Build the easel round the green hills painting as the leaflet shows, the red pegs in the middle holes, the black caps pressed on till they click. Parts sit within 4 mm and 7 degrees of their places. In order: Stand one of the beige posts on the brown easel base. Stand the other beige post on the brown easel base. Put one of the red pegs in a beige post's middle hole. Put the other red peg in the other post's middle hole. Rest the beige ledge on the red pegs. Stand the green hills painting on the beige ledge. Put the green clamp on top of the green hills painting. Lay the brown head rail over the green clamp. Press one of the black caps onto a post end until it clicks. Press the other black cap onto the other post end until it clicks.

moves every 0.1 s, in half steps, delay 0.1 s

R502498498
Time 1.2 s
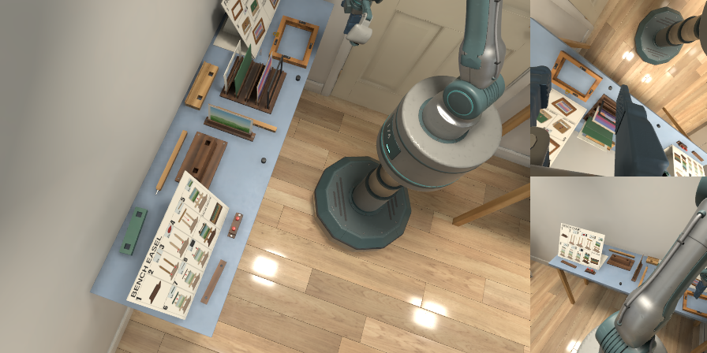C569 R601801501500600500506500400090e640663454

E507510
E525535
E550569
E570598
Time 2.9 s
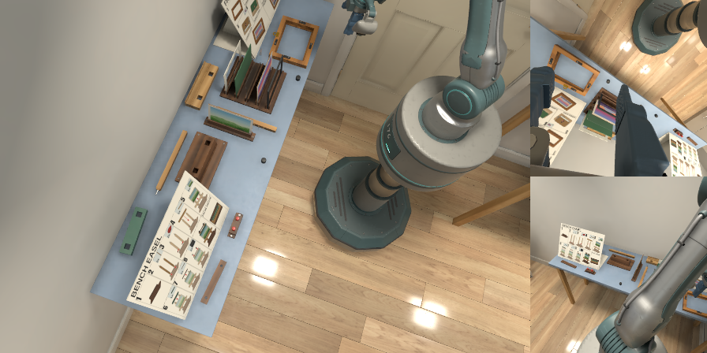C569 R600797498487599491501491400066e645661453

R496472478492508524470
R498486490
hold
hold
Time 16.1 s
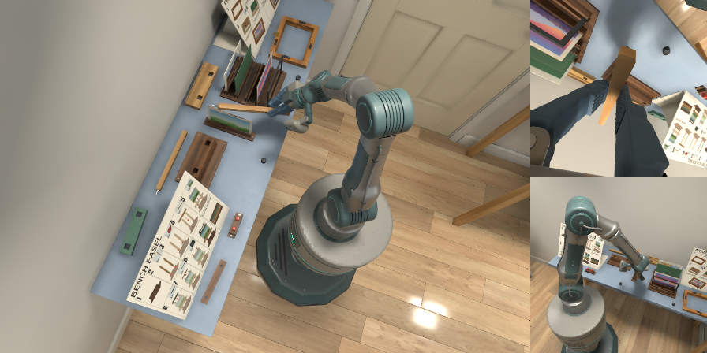C569 R535832431442582502503504400017e587708369

R527594451501464492500
R513598456499464496500
R504594462499462496500
R494578475499462496500
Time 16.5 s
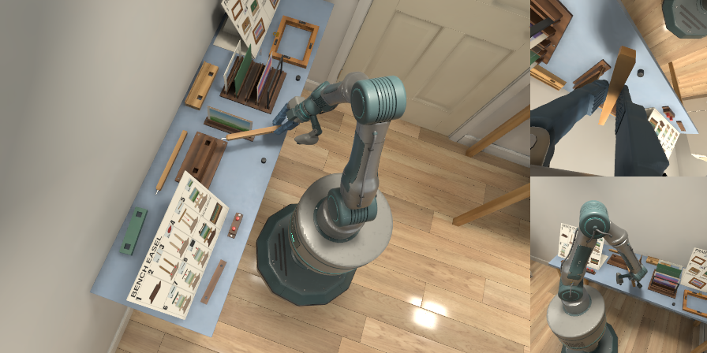C569 R541852420448585486531504405017e584715387

R485564488500462496500
R477554502500464496500
R473554508500466496500
R476554511499474497500
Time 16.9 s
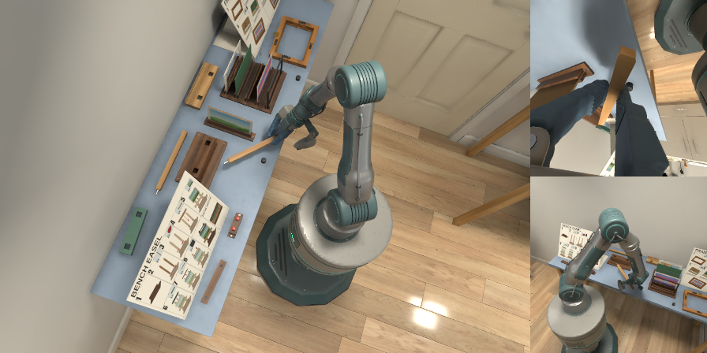C569 R538864419456586474553502415017e578722397

R483554510500482497500
R493544505
R499534502
R503520500502500501500
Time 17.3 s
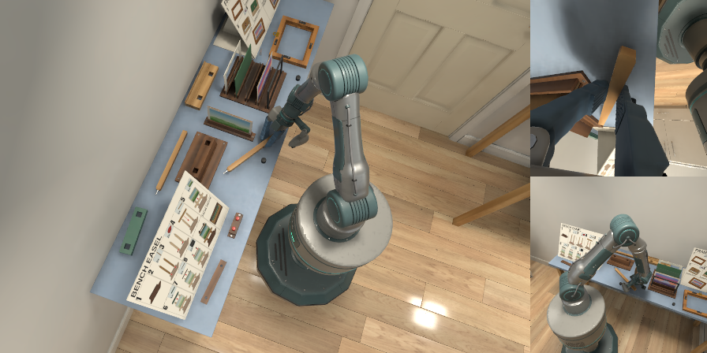C569 R534875421462587468564500423017e571731407

R503512500
R501504498
hold
hold
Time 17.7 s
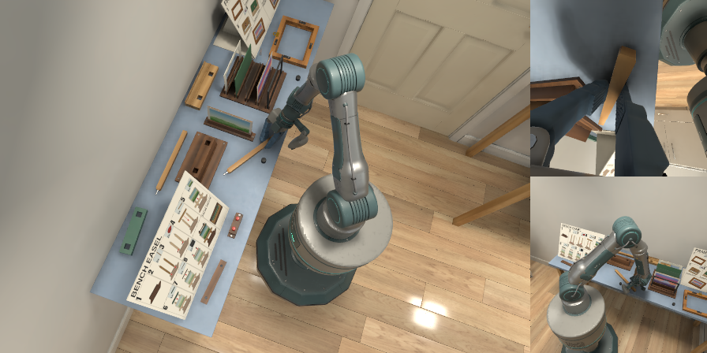C569 R534878421461587468564500424017e570733409

R501500498
R501498498500500500511
hold
hold
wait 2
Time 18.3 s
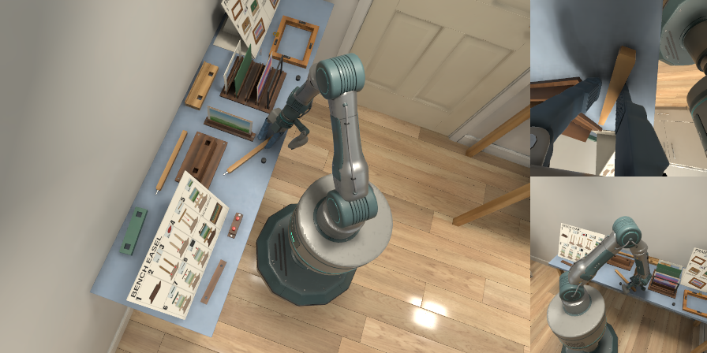C569 R534878421462587468564500424028e570733409

R503498497
R504496495
R510484501
R515470505
R516458500495498496500
R516452487493494489508
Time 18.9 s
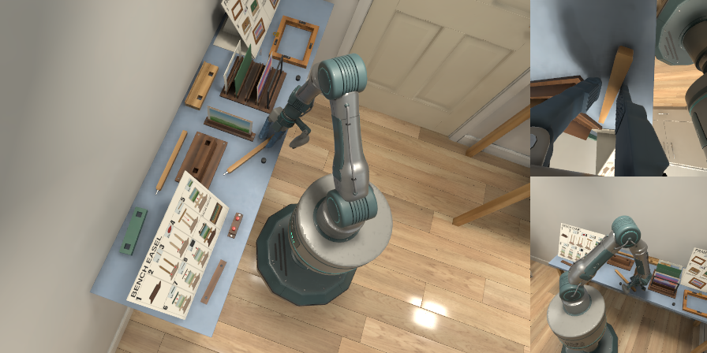C569 R536876421461587468564500424028e572731408

R513458472488490480500
R514468459486486470500
R513480459488486464500
R517484464492488462500
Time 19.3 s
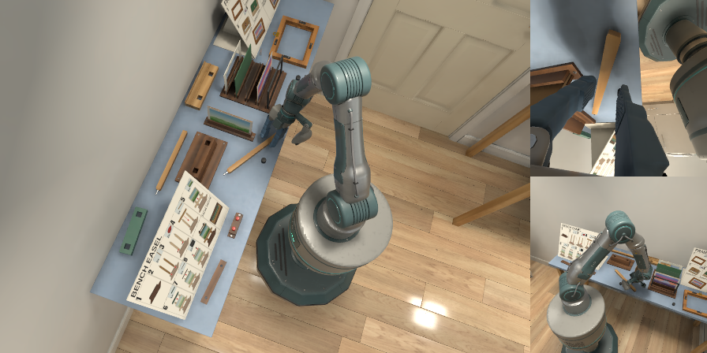C569 R538868417475588460568487428036e571727401

R518486468496490461500
R520488475499490460500
R518488484505490463500
R516488490508490462500
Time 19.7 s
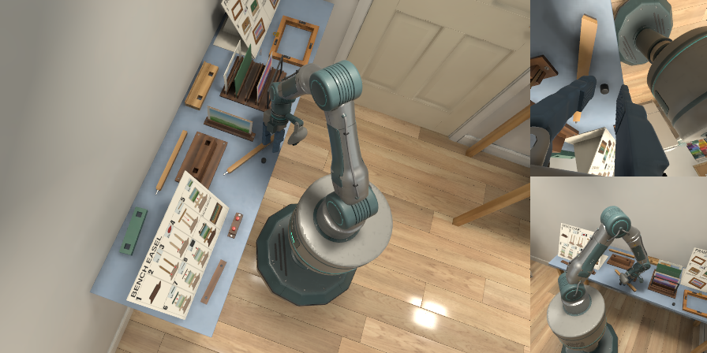C569 R541865411502590456567466434036e564725396

R512486495512490463500
R508486499517492465500
R504486501522492466500
R497488497524492468500
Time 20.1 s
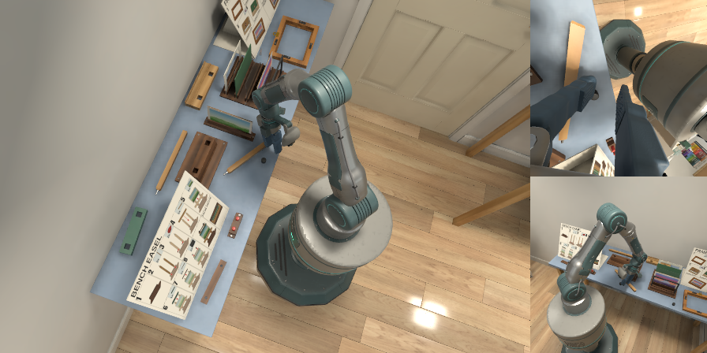C569 R544863410527589464561455435036e557725391

R484496488527492471500
R471502478530492474500
R467504476532492478500
R469502480534492483500
